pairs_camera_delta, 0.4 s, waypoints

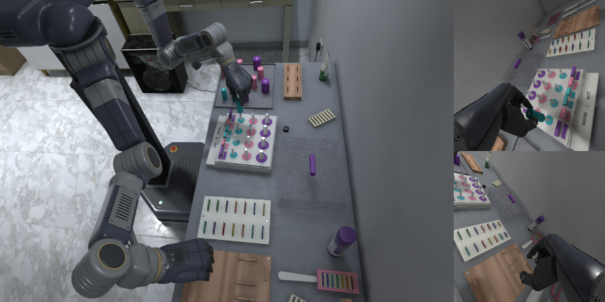R -66 247 614, 12 56 82, 94 -32 8, 17, tips 15 24 124, 15 69 126, 6 44 74, -10 40 66, -21 39 60. L 44 -182 1005, 12 56 82, -64 -59 50, 8, tips 15 -30 124, 15 -61 126, 6 -45 63, -10 -42 56, -22 -42 51. Base. Camera 881, -12 -56 -82

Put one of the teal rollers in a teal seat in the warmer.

R: position x=+0 y=+1 z=+0 grip=-1 thumb thumb_x=+0 thumb_y=+0 thumb_z=+0 index index_x=+0 index_y=+0 index_z=+0 middle middle_x=+0 middle_y=+0 middle_z=-1 ring ring_x=+0 ring_y=+0 ring_z=+0 little little_x=+0 little_y=+0 little_z=+0 | L: position x=+0 y=+2 z=+3 grip=-8 thumb thumb_x=+2 thumb_y=-17 thumb_z=-5 index index_x=+3 index_y=+16 index_z=-6 middle middle_x=+0 middle_y=+0 middle_z=+0 ring ring_x=+0 ring_y=+0 ring_z=+0 little little_x=+0 little_y=+0 little_z=+0 | base forward=+0 left=+0 turn_left=+0.0
